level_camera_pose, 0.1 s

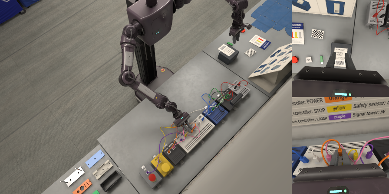R 168 1359 433, 61 41 -68, -74 1 -67, 12. L 557 1225 1080, 17 97 -18, -74 0 -67, 29. Base. Camera 1438, -9 88 46, 99 10 0
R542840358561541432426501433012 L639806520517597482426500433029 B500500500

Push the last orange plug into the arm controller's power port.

R540840359561541432426501433000
